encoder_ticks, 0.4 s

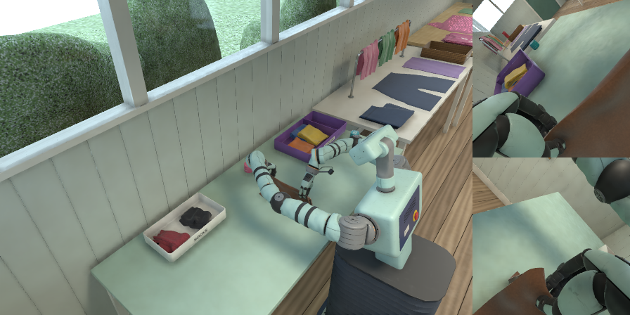R joints 79 51 -54 119 108 -73 15, 423 -7 105, 0 5 -100, 6 100 5, 3, tips 14 35 103, 17 49 105, 3 51 105. L joints 95 23 -54 43 132 -90 -33, 637 -20 104, 0 -5 -100, 6 100 -5, 2, tips 14 -35 102, 18 -50 104, 3 -50 104. Torso joints 158. Base. Camera -154 1128 1267, 53 -60 -59, -77 -64 -5
2944,2628,1432,3407,3272,1222,2220,3,14,35,103,17,49,105,3,51,105,3130,2314,1434,2536,3545,1027,1671,2,14,-35,102,18,-50,104,3,-50,104,158,0,0,2048

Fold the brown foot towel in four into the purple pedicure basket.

2961,2703,1472,3458,3366,1205,2205,0,14,46,99,17,39,101,4,47,103,3157,2331,1419,2610,3545,1049,1756,0,14,-44,98,17,-42,102,3,-48,103,158,0,0,2048
